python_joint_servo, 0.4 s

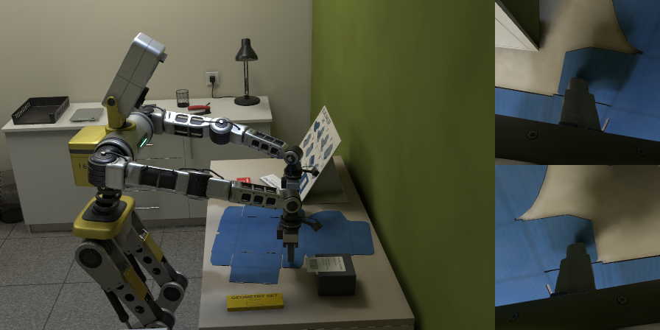R joints 82 2 -119 12 -62 76 -172, 624 -186 26, 0 0 -100, 2 -100 0, 0. L joints 84 5 -116 22 -67 74 -163, 619 169 26, 0 0 -100, 2 -100 0, 0. Torso joints 393. Base. Camera 682 -1720 1059, -11 90 -41, 99 11 -3
right.servo_j([1.427, 0.029, -2.077, 0.206, -1.091, 1.330, -3.005])
right.gripper.move(0.000)
left.servo_j([1.459, 0.079, -2.031, 0.385, -1.170, 1.297, -2.849])
left.gripper.move(0.000)
torso.move(0.393)
base.move(0.000, 0.000, 0.000)

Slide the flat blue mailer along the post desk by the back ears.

right.servo_j([1.395, 0.002, -2.063, 0.136, -1.102, 1.331, -3.038])
left.servo_j([1.376, -0.033, -2.102, 0.136, -1.074, 1.310, -2.970])
torso.move(0.398)
